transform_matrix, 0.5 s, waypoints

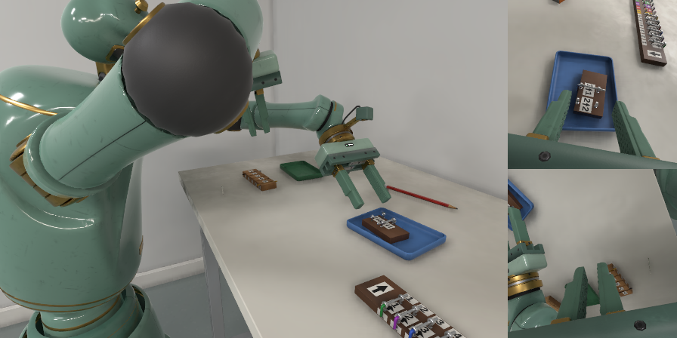R 436 -167 183, 24 17 -96, -96 19 -21, 14. L 622 -248 52, 12 -79 -61, -99 -15 1, 50. Camera 316 -710 295, 18 93 -33, 98 -21 -4
right matrix: -0.146 -0.959 0.243 0.436 -0.968 0.189 0.165 -0.167 -0.205 -0.211 -0.956 0.183; gripper: 0.014
left matrix: 0.098 -0.988 0.118 0.622 -0.600 -0.153 -0.786 -0.248 0.794 0.006 -0.608 0.052; gripper: 0.050

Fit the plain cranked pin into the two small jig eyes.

right matrix: -0.146 -0.959 0.243 0.436 -0.968 0.189 0.165 -0.167 -0.204 -0.211 -0.956 0.184
left matrix: 0.098 -0.988 0.115 0.615 -0.599 -0.151 -0.787 -0.209 0.795 0.008 -0.607 0.108; gripper: 0.054
